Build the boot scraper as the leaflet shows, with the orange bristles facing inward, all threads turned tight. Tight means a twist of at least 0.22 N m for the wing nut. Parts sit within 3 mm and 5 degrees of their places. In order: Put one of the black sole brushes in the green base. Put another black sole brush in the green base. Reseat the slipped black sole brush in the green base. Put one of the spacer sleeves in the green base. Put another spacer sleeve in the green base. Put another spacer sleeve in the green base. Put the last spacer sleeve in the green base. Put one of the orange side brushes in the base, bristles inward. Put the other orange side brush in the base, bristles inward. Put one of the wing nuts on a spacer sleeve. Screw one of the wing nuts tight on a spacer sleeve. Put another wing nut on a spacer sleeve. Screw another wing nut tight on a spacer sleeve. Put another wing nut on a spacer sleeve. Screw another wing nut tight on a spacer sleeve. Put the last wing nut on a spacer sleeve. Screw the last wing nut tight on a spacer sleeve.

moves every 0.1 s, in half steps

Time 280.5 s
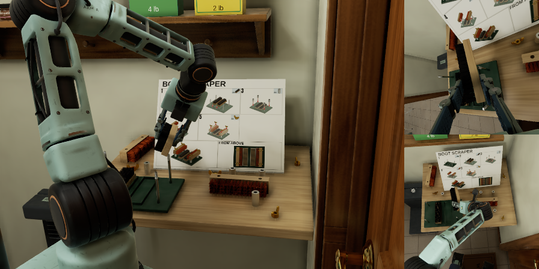C521 R471598520461576551588548496039e427507442

R570530454504502541500e606530577
R559558460502502537500e602550583
R544584464501502531500e594566587
R530600468501502525500e588576580
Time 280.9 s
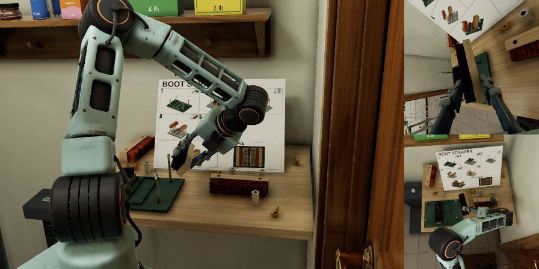C521 R483613511442562553572570497039e450517461

R521596473502502520500e579576564
R519582478501502516500e570572548
R514560483500502513500e551556531
R507538490498502509500
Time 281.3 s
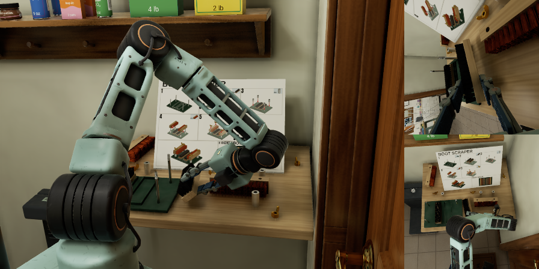C521 R486629506435554554562578496039e465532472

R503516495
hold
hold
hold
R500502500
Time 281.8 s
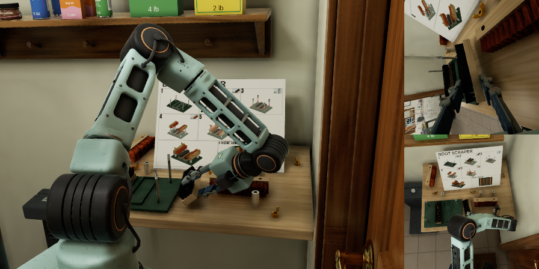C521 R486630506435554554562579496039e467534473

R500506500
R500510500
R500510500
R500510500
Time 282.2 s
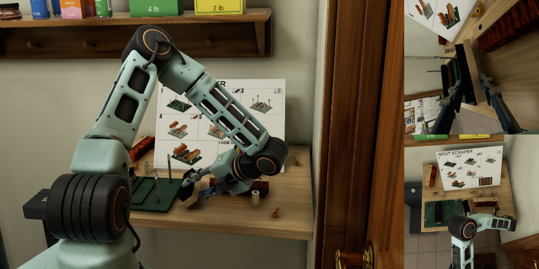C521 R486632506435554554562579496039e467535473

R500510500
R500508500
R500508500
R502508499
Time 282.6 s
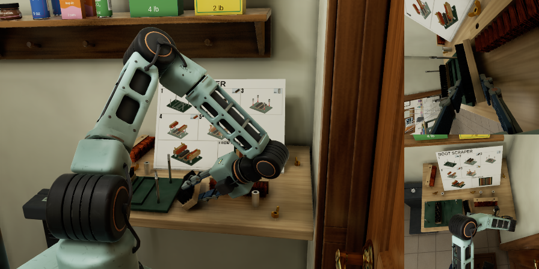C521 R486634506435554554562579496039e468536474

R502506499
R500500500
hold
hold
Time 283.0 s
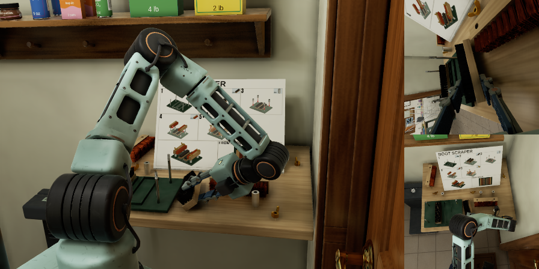C521 R486634506435553554562579496039e468537474

hold
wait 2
R500500500500498500510
R502500499500498500508
R502498499
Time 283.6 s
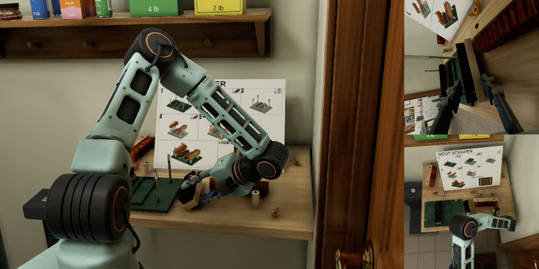C521 R487635506435553554562579497049e468537474

hold
hold
R504500499
R508500500
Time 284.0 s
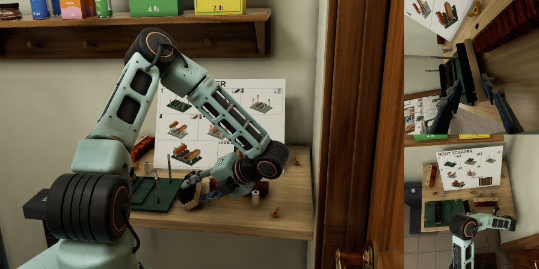C521 R487634506435553554562579497047e469537474

R513500500
R515500500
R515500500
R512498499
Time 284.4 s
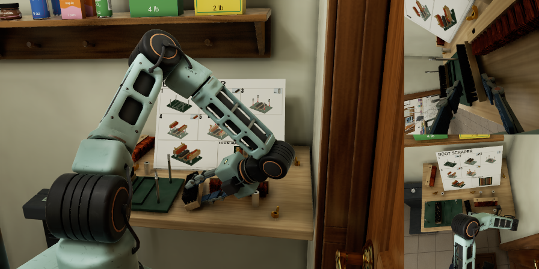C521 R490634506435553554562579497047e471538474

R512498499
R515498500e516496491
R510498499
hold
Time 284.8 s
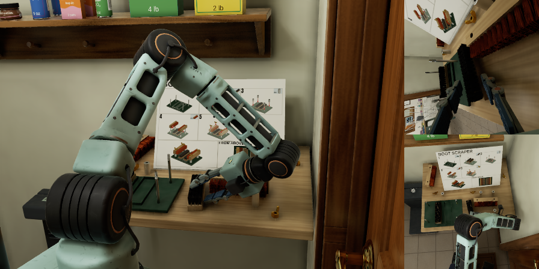C521 R493634506435553554562579497047e473537472

hold
hold
R504472501501502489500
R505448503503502474504
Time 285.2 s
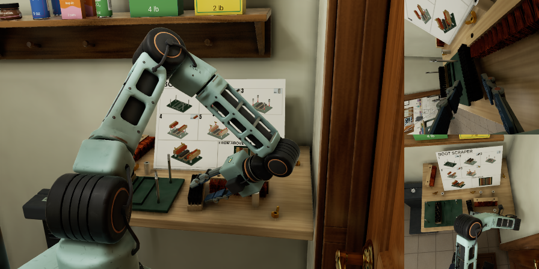C521 R493632506437555554564577497047e472534471

R493446504503502453500
R481460506502502437507
R477466507502504430500e370394399
R479472506503504432503e403394362
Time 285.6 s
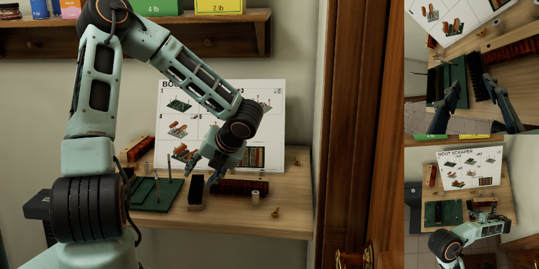C521 R490622507467575557590543496055e447513456

R482486503500502435500e429420367
R484504503495502441500e438456402
R488526503490502459500
R496542501490500480500
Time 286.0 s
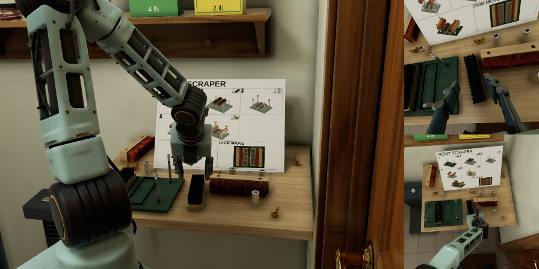C521 R486622508500583555600503494058e433502436

R502534501494500493500
R500514500498500499503
R498500499
hold
